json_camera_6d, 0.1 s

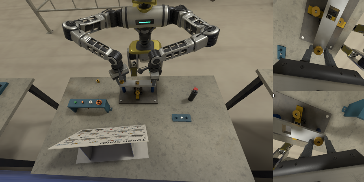R -100 -64 832, 7 54 84, -86 45 -22, 38. L 110 -65 818, 7 54 84, -8 -84 54, 38. Base. Camera 800, -7 -54 -84
{"right": {"position": [-0.100, -0.064, 0.832], "rotation": [0.501, 0.709, -0.497, -0.863, 0.452, -0.225], "gripper": 0.038}, "left": {"position": [0.110, -0.065, 0.818], "rotation": [-0.994, 0.109, 0.014, -0.084, -0.836, 0.542], "gripper": 0.038}, "base": [0.000, 0.000, 0.000]}

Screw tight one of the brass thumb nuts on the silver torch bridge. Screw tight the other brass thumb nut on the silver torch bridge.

{"right": {"position": [-0.100, -0.064, 0.832], "rotation": [0.865, 0.387, -0.319, -0.497, 0.746, -0.443], "gripper": 0.038}, "left": {"position": [0.110, -0.065, 0.818], "rotation": [-0.819, 0.508, -0.266, -0.570, -0.669, 0.478], "gripper": 0.038}, "base": [0.000, 0.000, 0.000]}
